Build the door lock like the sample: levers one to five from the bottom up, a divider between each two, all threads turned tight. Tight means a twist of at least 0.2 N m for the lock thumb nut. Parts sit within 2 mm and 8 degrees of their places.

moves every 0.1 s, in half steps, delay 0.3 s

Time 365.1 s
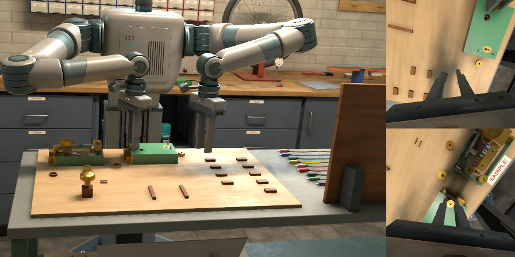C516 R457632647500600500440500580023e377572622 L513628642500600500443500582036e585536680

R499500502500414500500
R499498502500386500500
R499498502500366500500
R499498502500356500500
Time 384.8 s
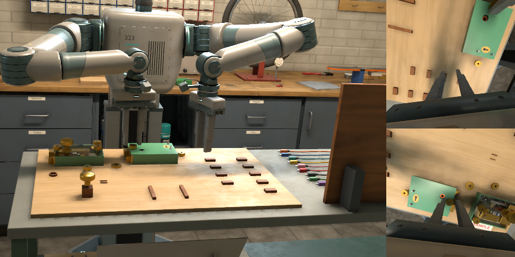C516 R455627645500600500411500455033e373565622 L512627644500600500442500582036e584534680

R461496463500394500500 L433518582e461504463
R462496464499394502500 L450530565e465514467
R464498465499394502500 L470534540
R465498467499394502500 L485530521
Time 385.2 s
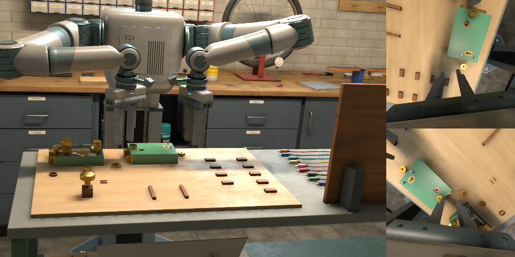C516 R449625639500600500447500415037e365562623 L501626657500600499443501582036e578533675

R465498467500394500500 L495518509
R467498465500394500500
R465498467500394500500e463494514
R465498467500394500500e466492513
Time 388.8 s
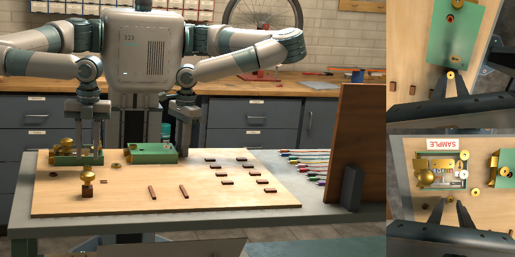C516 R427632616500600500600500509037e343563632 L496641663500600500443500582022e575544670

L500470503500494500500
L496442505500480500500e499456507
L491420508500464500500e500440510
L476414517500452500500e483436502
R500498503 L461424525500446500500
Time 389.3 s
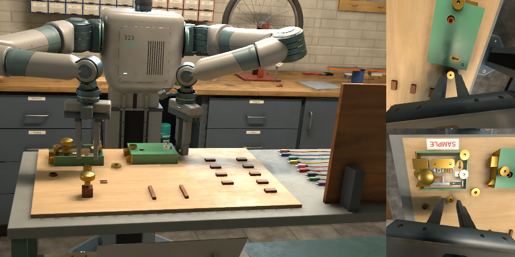C516 R427632616500600500600500509037e343563632 L496636663500600500438500578022e575541671

L452454531500452500500
L452484531500460500500
L465508523
L480516515
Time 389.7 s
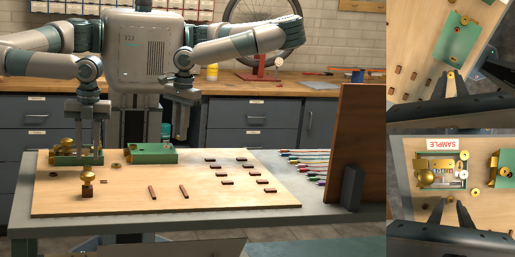C516 R427632616500600500600500509037e343563632 L490625667500600500419500558022e572531670

L492514506
hold
hold
hold
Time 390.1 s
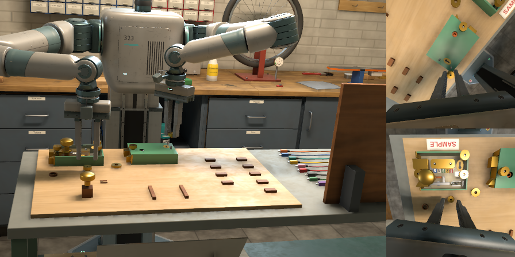C516 R426632616500600500600500509037e343563632 L486627669500600500415500552022e567533667

hold
L500500500500498500500
L497500497
L495502493
L492502491
L492502491
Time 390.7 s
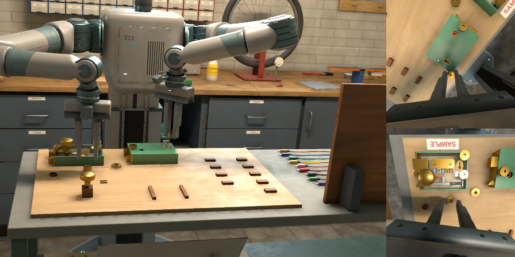C516 R427632616500600500600500509037e343563632 L486627669500600500414500552022e567533666

L492502491
L492504494
L495508496
L498510499
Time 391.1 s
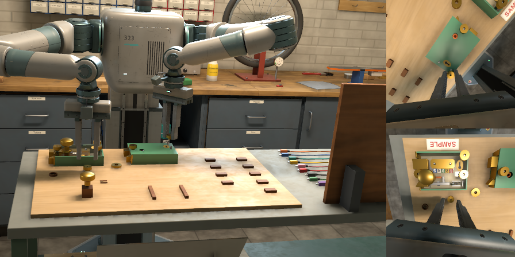C516 R426632616500600500600500509037e343563632 L485628667500600500414500551022e565534665

L502512501
L500512503
L500514503
L500510503
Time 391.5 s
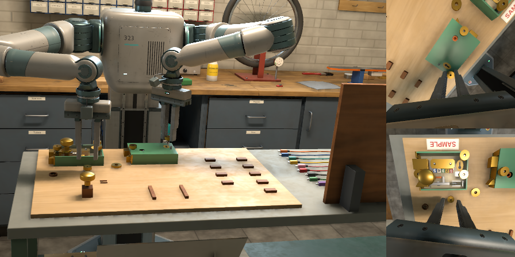C516 R426632616500600500600500509037e343563632 L484629666500600500414500551022e565535665

L502506501
hold
hold
L502502501498524499500e498496499
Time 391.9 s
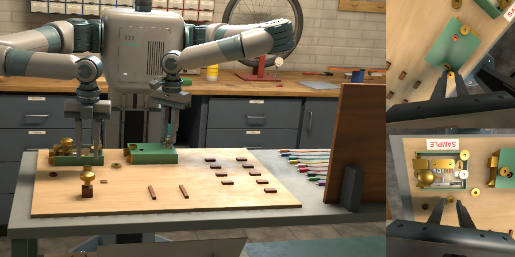C516 R427632616500600500600500509037e343563632 L484631666500600500414500551022e564537664

L502502501498550499500
L500502503498588499500
L500502503500616500500e500494500
L500500503500636500500
L500500503500644500500e497492500
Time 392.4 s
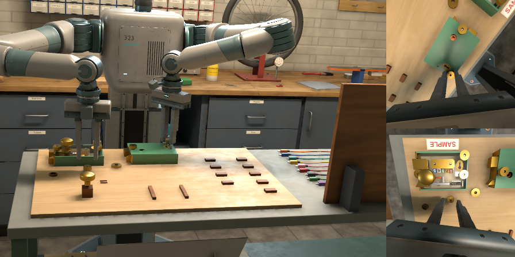C516 R426632616500600500600500509037e343563632 L484631666500600500423500563022e564536664

L500500503500648500500
L500500503500650500500e497492500
L500500503500648500500
L502500504500648500500
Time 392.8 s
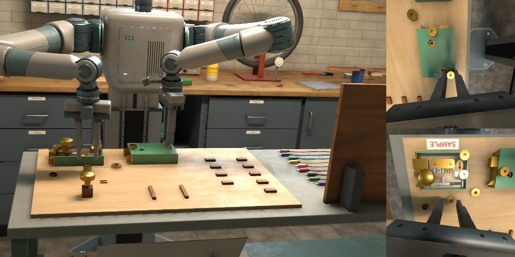C516 R427632616500600500600500509037e343563632 L484631666500600500484500599022e564535664

L502500504500648500500e502496501
L502500504500648500500
L502500504500648500500
L502500504498648499500e500496500
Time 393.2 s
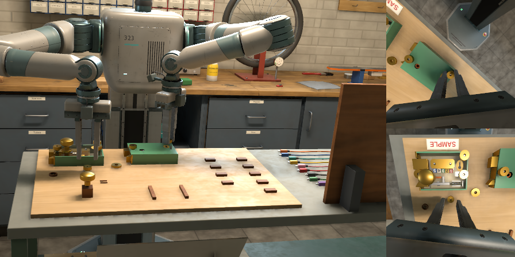C516 R426632616500600500600500509037e343563632 L484631666500600500561500579022e564534664

L503500503500648500500
L503500503498648499500e497492500
L503500503498648499500
L503500503498648499500e497492500
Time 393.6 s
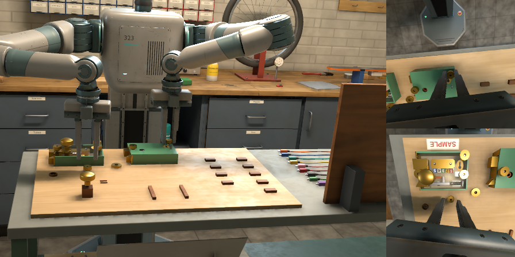C516 R426632616500600500600500509037e343563632 L484631666500600500600500509022e563533664

L503500503498648499500
L503500503498644499500
L503500503498626499500e497496500
L503500503498600499500
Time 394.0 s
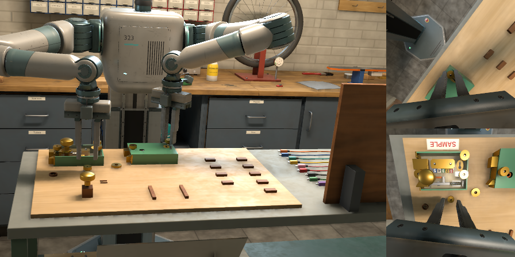C516 R426632616500600500600500509037e343563632 L484631666499600500575500434022e563532664

L503500503498564499500
hold
hold
hold
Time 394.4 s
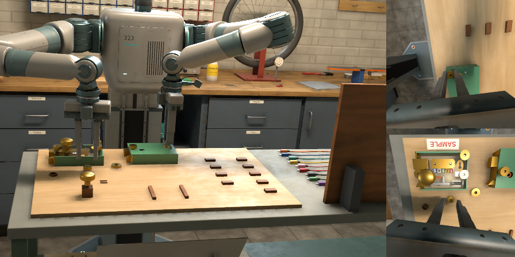C516 R426632616500600500600500509037e343563632 L484631666499600500518500402022e563531665

hold
hold
L502498501500500500500
hold
